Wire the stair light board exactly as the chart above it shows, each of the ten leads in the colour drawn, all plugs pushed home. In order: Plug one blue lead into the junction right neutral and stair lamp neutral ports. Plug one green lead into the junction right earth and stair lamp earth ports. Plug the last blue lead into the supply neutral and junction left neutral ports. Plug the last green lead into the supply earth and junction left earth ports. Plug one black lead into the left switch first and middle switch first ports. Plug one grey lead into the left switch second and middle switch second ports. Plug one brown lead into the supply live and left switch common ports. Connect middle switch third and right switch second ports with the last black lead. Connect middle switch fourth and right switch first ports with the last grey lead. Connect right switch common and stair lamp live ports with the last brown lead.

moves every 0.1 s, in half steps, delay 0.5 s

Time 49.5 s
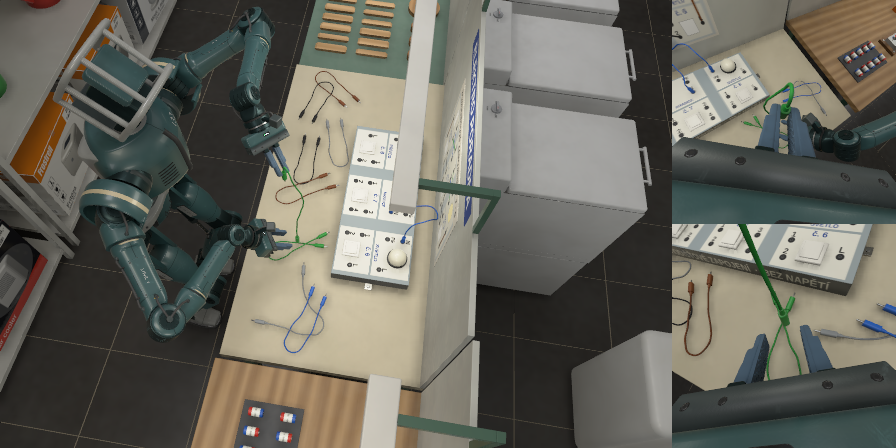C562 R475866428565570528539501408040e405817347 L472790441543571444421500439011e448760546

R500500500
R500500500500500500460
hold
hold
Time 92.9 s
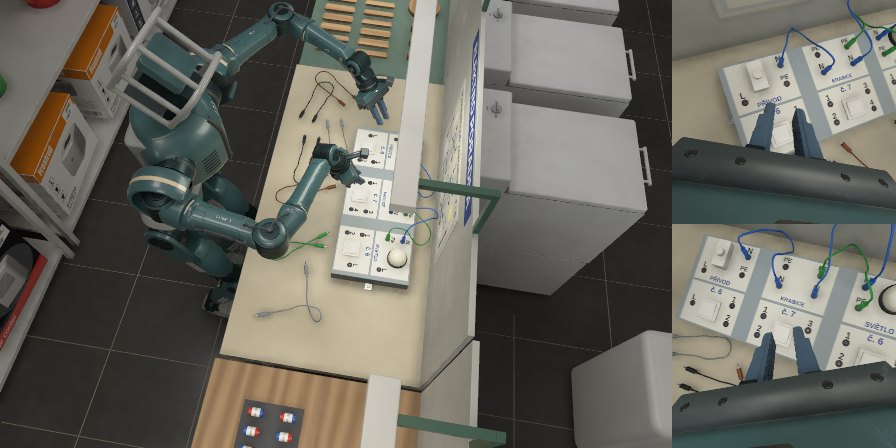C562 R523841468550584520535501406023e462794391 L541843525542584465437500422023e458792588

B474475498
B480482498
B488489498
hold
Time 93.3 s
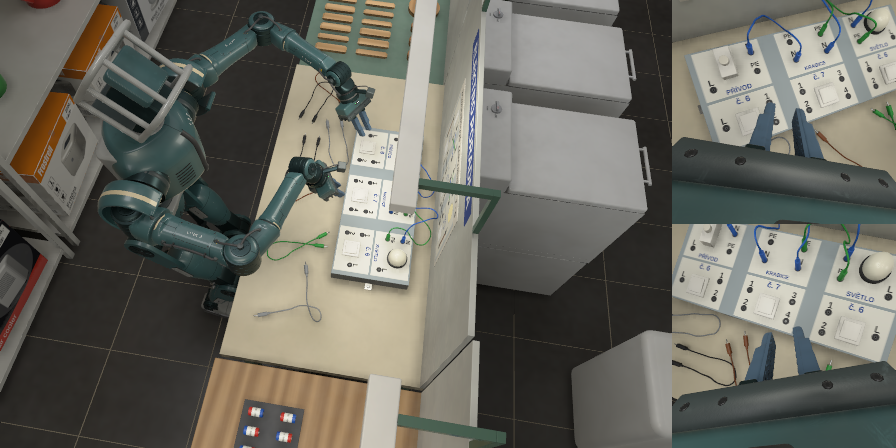C562 R507841457551584520534501406023e445794379 L527843514542584465436500423023e443792576

hold
hold
hold
hold
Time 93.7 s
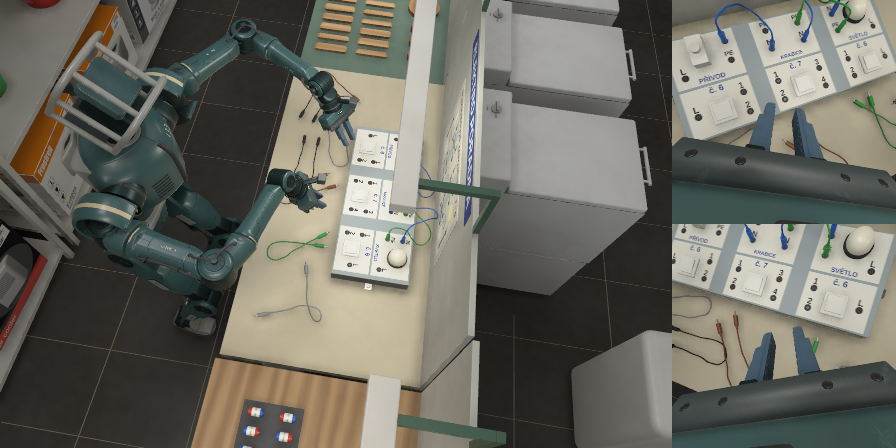C562 R497840449551584519534501406023e434794372 L517842506542584465436500423023e433792569

hold
hold
R496502490502500499537 L498504492501508502500
R490504480501500497500 L493510481505518504500
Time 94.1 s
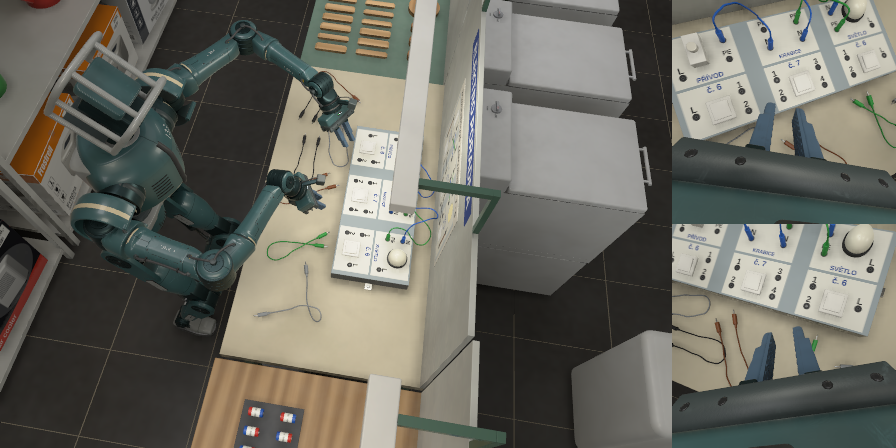C562 R497841449551584519534501406023e434794372 L517843506542584465436500423023e433792569

R484506463501502494500 L490520464510530508500
R477508451502502492500 L485526453515540512500
R473512437504500491500 L481528439522552512500
R468514428504500491500 L479528431527560514500
R466514425504502491500 L477524427532564513500
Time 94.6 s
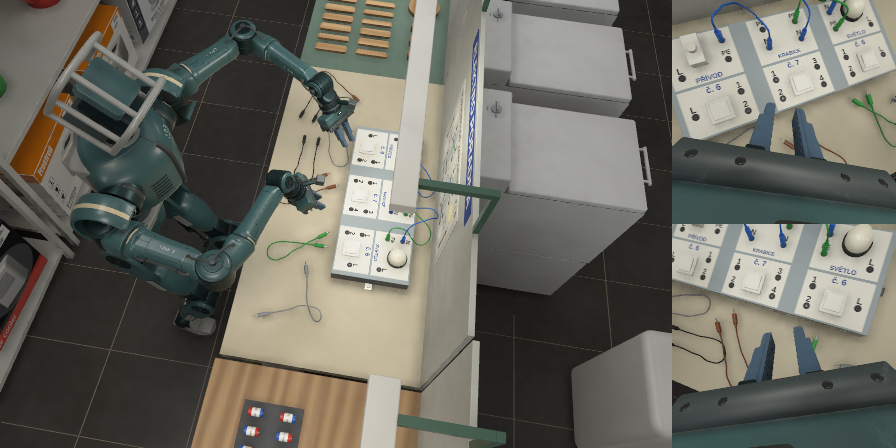C562 R496841447552583520533501406038e433794369 L516844504538585464431500427023e435792568

R467514427503502489500 L475516429537564510500
R469514430503502489500e440510436 L477512432541560505500
R470512432504502491500e437504440 L478512434543558502500
R470512432504502491500 L478514434545558496500
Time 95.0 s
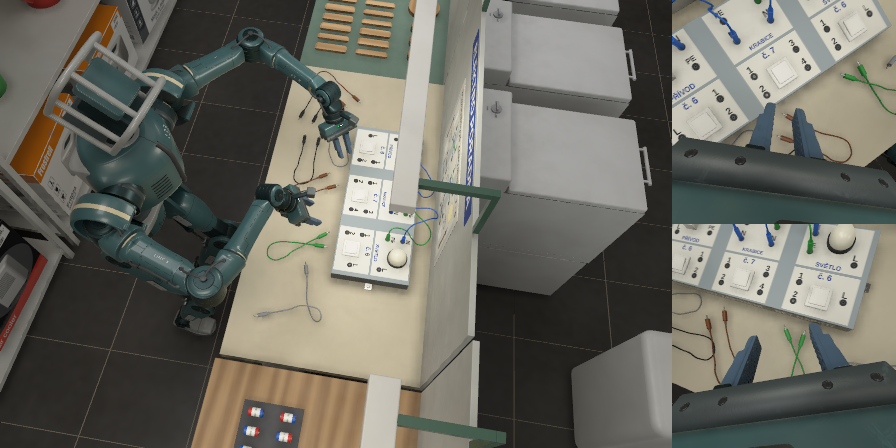C562 R492843436557580521533501406060e425797355 L513849494519592465412500452023e445793556

R470512432503502489500 L479522435547556492500
R472508435503502489500 L480526437545556486500
R472512435504502491500 L479536438545554482500
R473512437502500492500 L480546440544554476500
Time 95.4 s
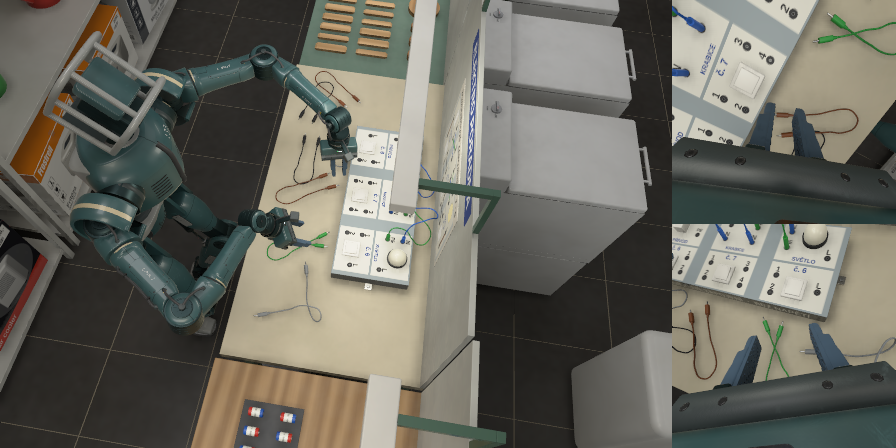C562 R484846418564574522531501405060e412799341 L508852477500600492400500503023e455790534

R473512437502500492500 L480554440542552472500
R473510441504502491500 L481562442538550470500
R477510446502502492500 L481568446532546468500
R482508455501502494500 L486570457524538471500
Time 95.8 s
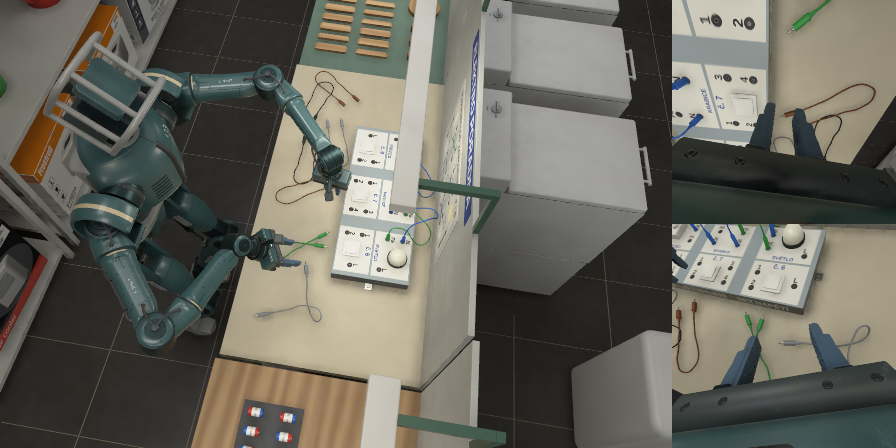C562 R478848405570568522530500405060e396802330 L504857465509597520408500540023e458789512

R486506466501502494500 L490566469517528478500
R492502479 L493558481511518487500
R495502489 L496548490503510493500
L501534497501504497500e496530493
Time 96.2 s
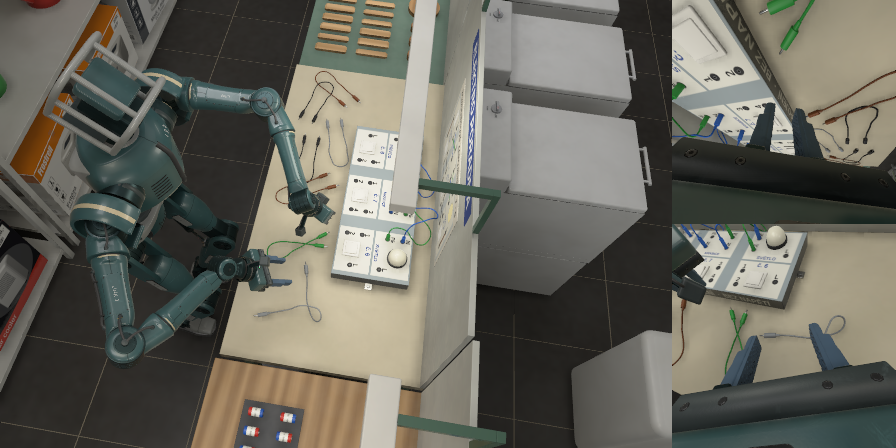C562 R472851392574563523529500404060e380802324 L500869452540583539431500572023e456794494

Re500494500 L500522500e499526506
hold
hold
L500500500
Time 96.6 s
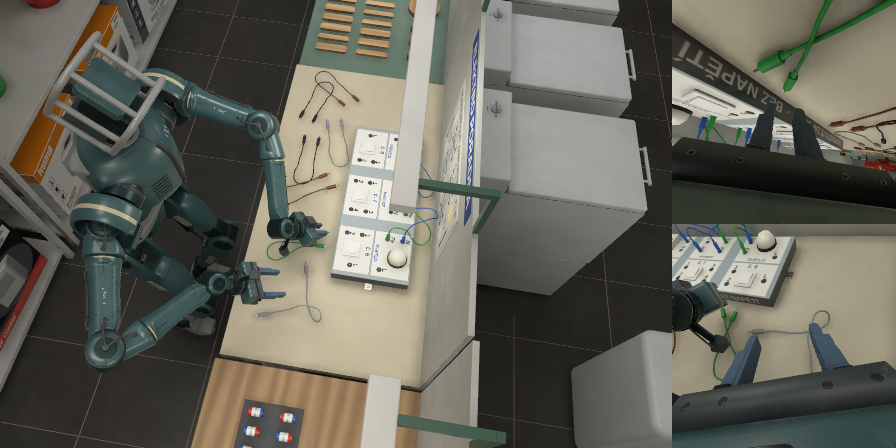C562 R470852385576560523528500404060e374802323 L498883446559571538446500584023e453802486

hold
hold
L499504503500502500500
L500506507500504500500
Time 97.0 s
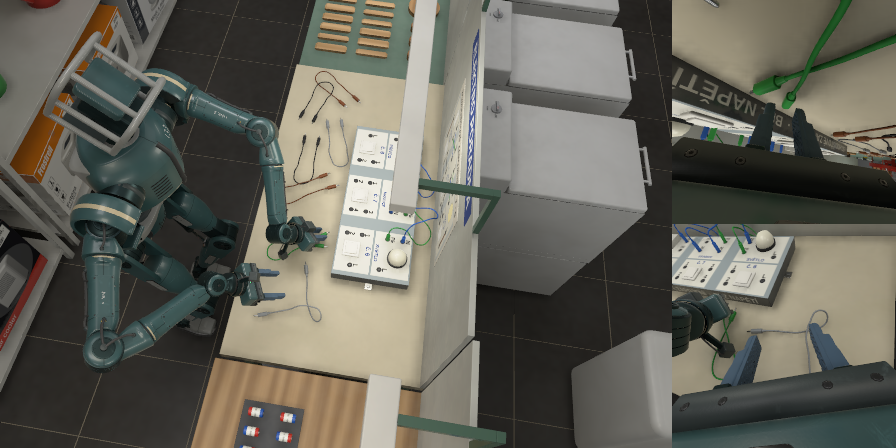C562 R470852385576561522528500404060e374801323 L498886446560571538447500585023e453805486

L500508507
L501508502
L500510500
L500510500
L500512500
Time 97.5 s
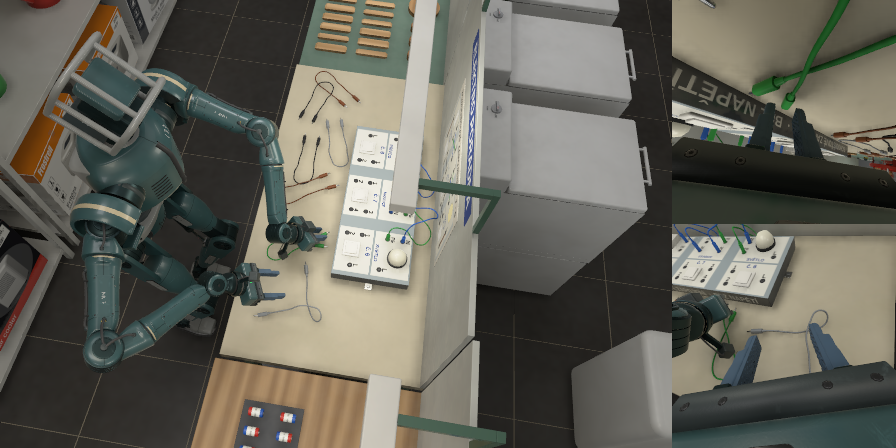C562 R470852385576561522528500404060e374801323 L498887447560571537448500585023e453805487

L500512500
L500510500
L500500500
hold
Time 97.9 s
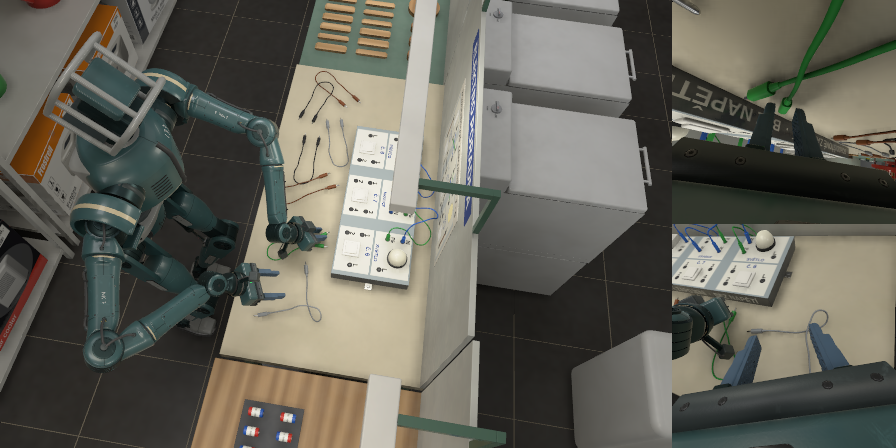C562 R470852385576561522528500404060e374801323 L498889447560571537448500585023e453806487

hold
hold
hold
hold
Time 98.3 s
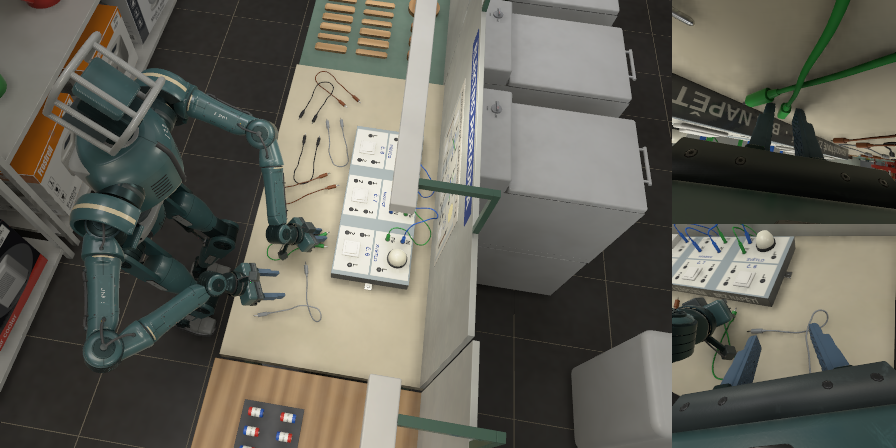C562 R470852385576561522528500404060e374801323 L498890447560571537448500585023e452807487

hold
L503500501500500500477
hold
L500500500
hold
L500498500
L500490500
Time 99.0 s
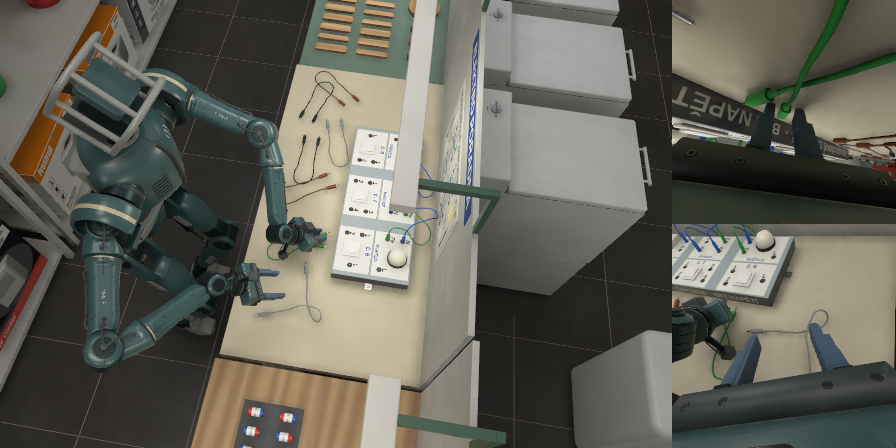C562 R470852385576561522528500404060e374801323 L498890447560571537448500585022e452807487

L500478500498500501500
L497460499494494506500
L494444499491486512500
L492428498484476524500
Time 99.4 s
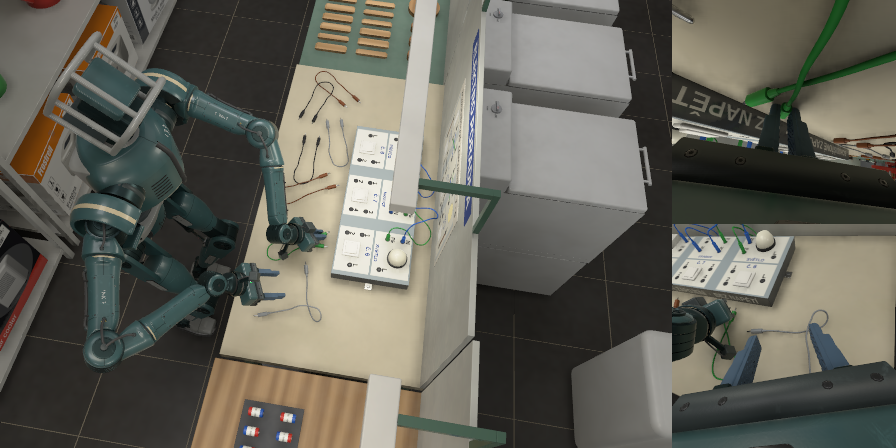C562 R470852385576561522528500404060e374801323 L498890447560571537448500585011e452807487

L489418497475468532500
R499500503 L486410499466460537500
R501500506500498500500 L483408499459454539500
R503502512 L483408496454450535500
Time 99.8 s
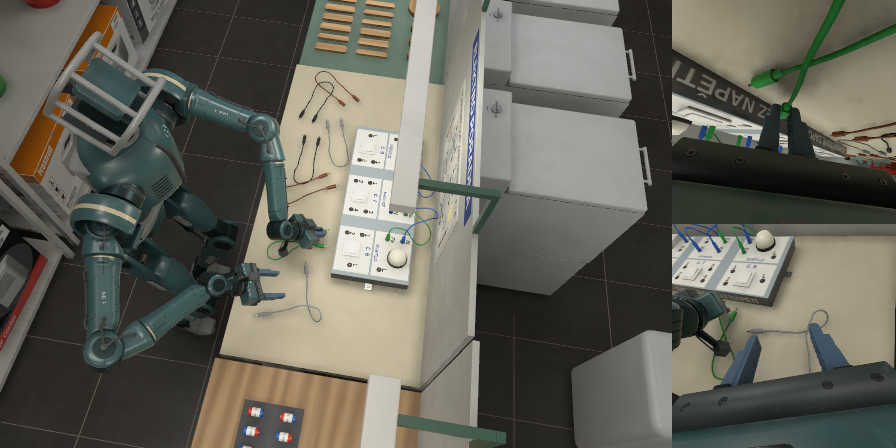C562 R470852385576561522528500404060e374801323 L497880447553576537442500582011e454802490

R504504521502498499500 L483408496452448532500
R504506530502496499500 L485404498448448527500
R507506538500494500500 L483402499447448521500
R508508551500494500500 L483400499447446516500
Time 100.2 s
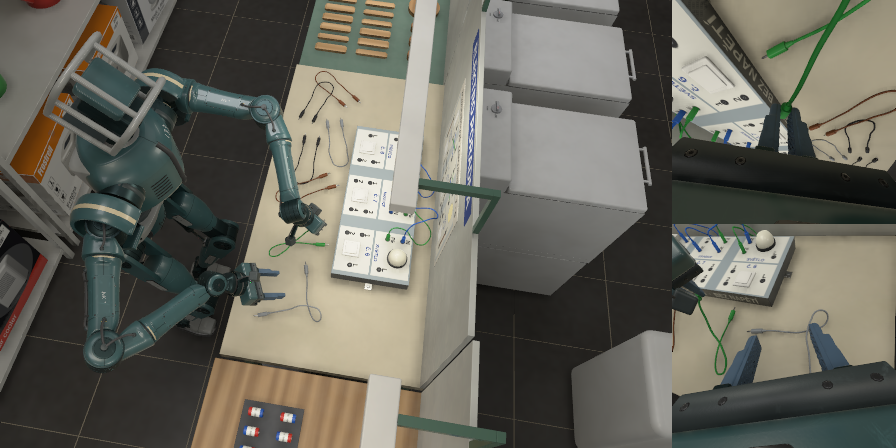C562 R470852386576561523529500404060e374801323 L494861446519595525419501559011e457793499

R510510562500494500500 L485398498448444511500
R512512573500492500500e564518524 L485398498448444504500
R513512579500490500500 L485400498452446499500
R512512577500490500500 L487406498457450496500
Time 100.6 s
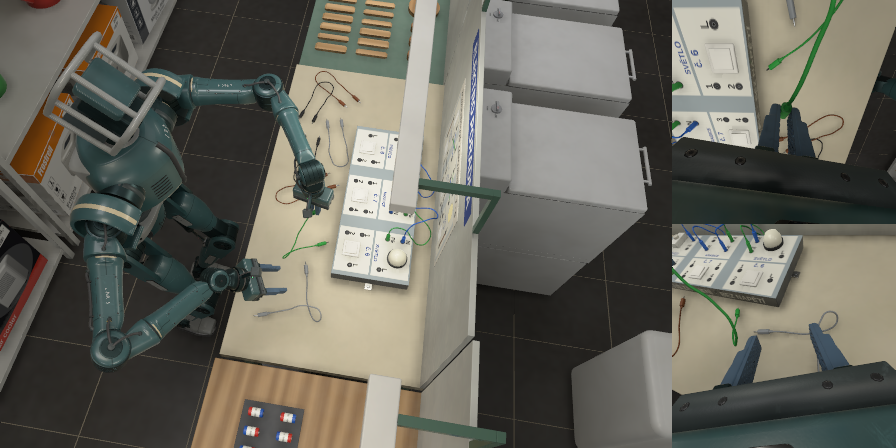C562 R471853392576560526532500405060e379803324 L491842445500600494404502527011e457788516

R510512566500492500500 L489416497465454493500
R508510556500492500500 L489428497475458494500
R508506547500494500500e539510525 L492434498480462494500e486466520
R507508542500494500500e533506524 L494438499483466492500e486466516
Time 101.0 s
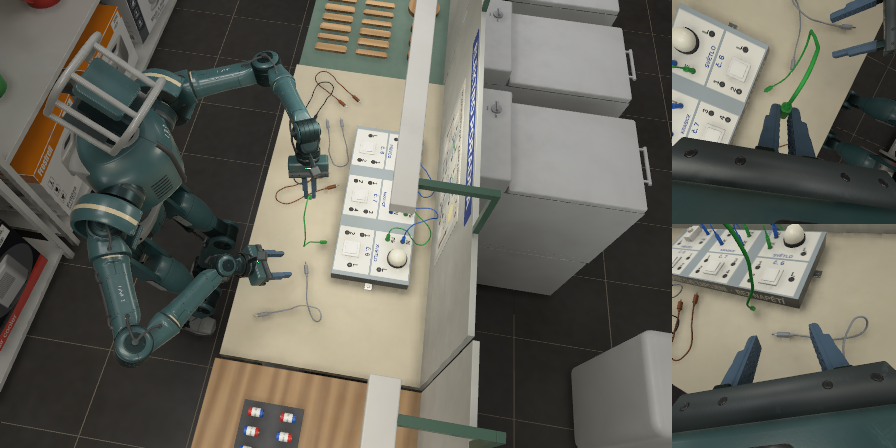C562 R473855407574560530537500407060e392807329 L487821445507591458401501485011e454785535

R507508538 L494444499486468492500e489470509
R505506535500496500500 L494450499487472494500e491472501
R506504529500496500500 L496458500490476495500
R504502521 L497468499492482495500
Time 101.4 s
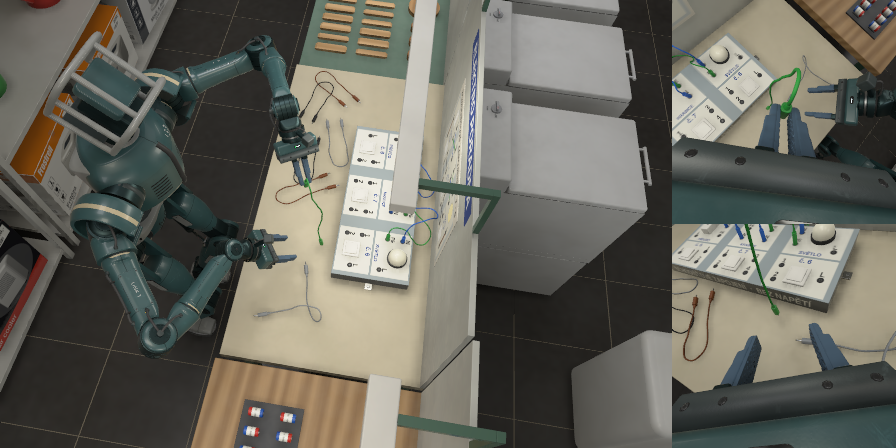C562 R476858421572560534543500410060e402812335 L485802444531578446413501451011e450780543

R501502513500498500500 L499480498495488496500
R501502506 L500490500
hold
hold
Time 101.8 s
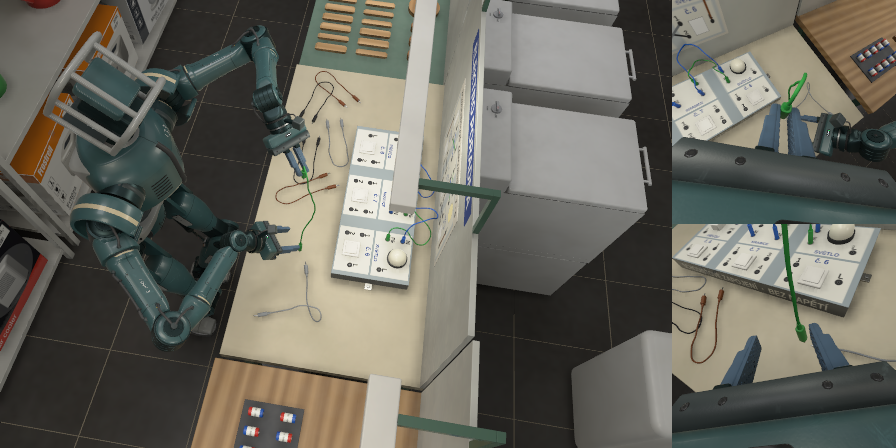C562 R477859428571560536545500411060e408813340 L485793444544572447423500436011e448774544

hold
hold
R499500498
L501502497
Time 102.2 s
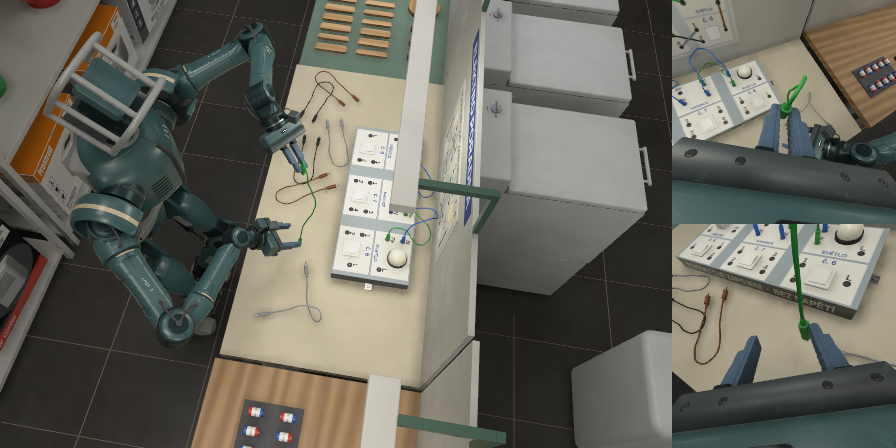C562 R477859430571560537546500411060e409814341 L484790444549570448427500432011e447772544

hold
hold
hold
hold
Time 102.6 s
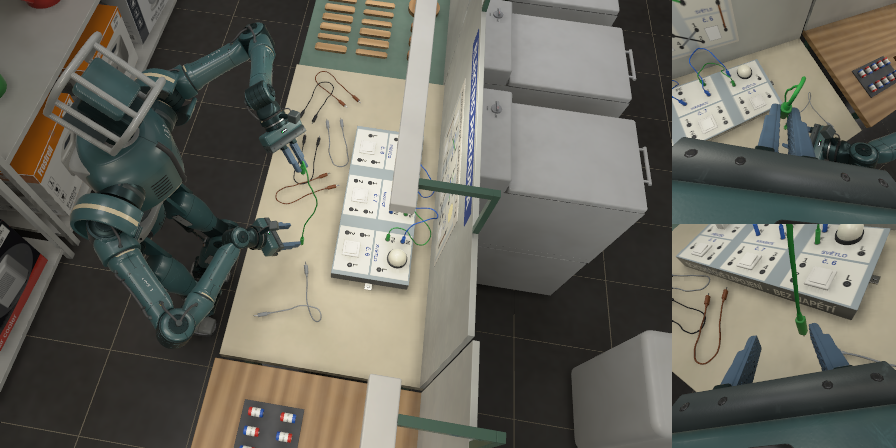C562 R477859430571560537546500411060e409814341 L484790444548570448427500432011e447772544

hold
hold
hold
hold
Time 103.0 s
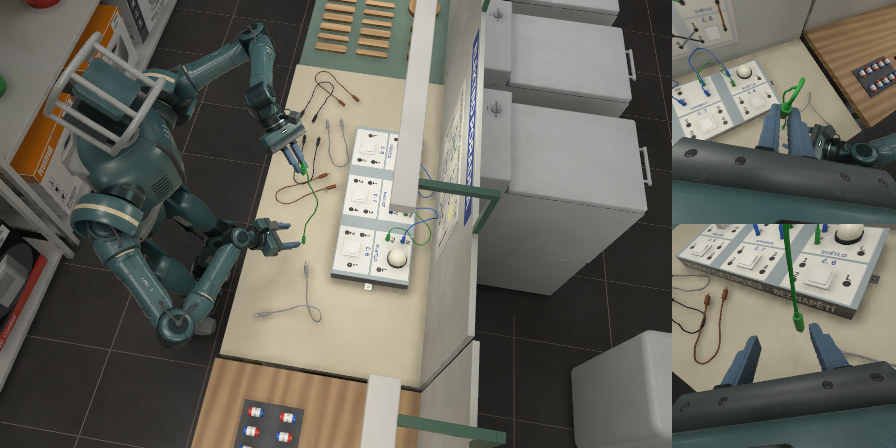C562 R477859430571560537546500411060e409814341 L485790444548570448427500432011e447772544

hold
hold
hold
hold
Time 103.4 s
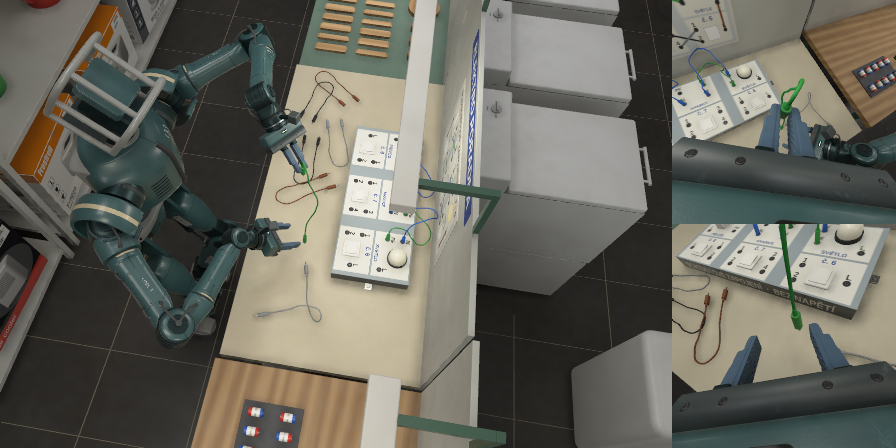C562 R477859430571560537546500411060e409814341 L485790444548570448427500432011e447772544

hold
hold
hold
hold
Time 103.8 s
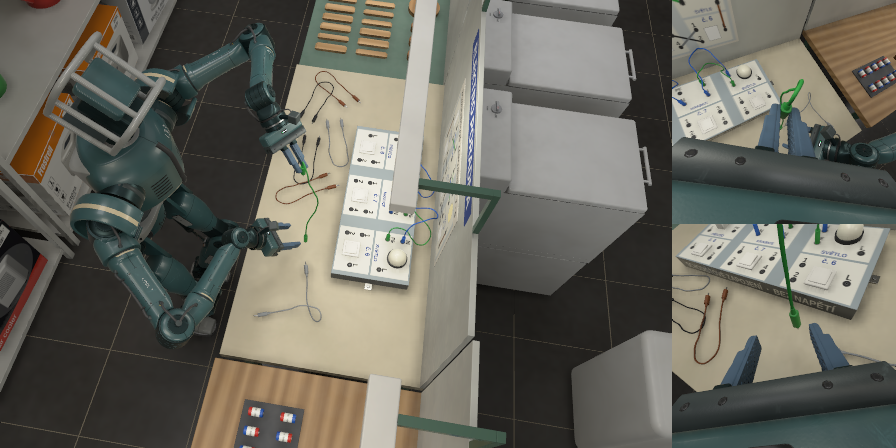C562 R477859430571560537546500411060e409814341 L485790444548570448427500432011e447772544

hold
hold
hold
hold
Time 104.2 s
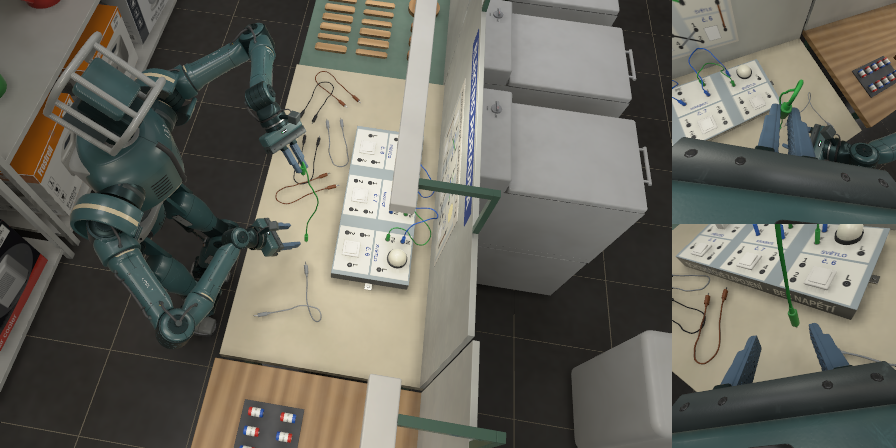C562 R477859430571560537546500411060e409814341 L485790444548570448427500432011e447772544

hold
hold
hold
hold
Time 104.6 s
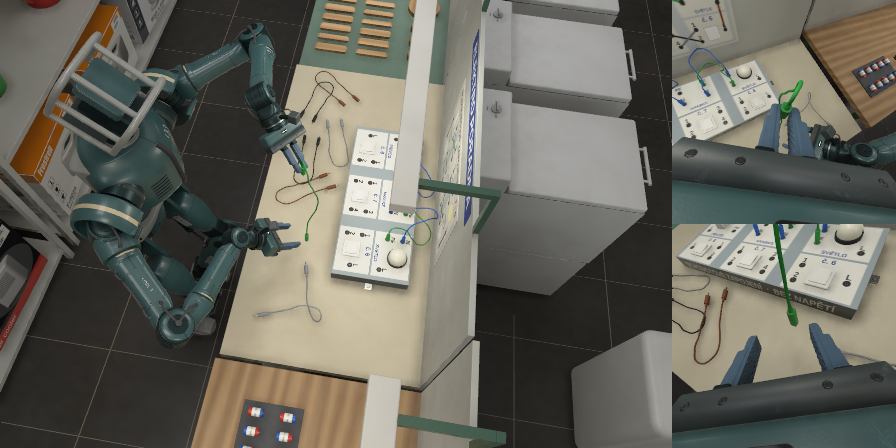C562 R477859430571560537546500411060e409814341 L485790444548570448427500432011e447772544

hold
hold
hold
hold
